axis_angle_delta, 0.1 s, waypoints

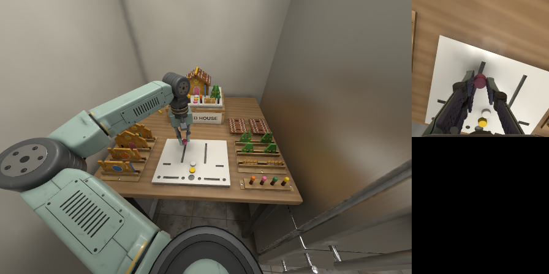R 686 97 76, 2 1 -100, 26 -96 0, 21. Base. Head 0 43. Camera 239 0 503, 73 0 -68, 0 -100 0

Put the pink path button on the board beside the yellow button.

position: -7.7 -2.4 0.7; rotation: -0.03 0.09 -1.00 8.7; gripper: 1.5
base: 0.0 0.0 0.0
head: -1.0 -0.3
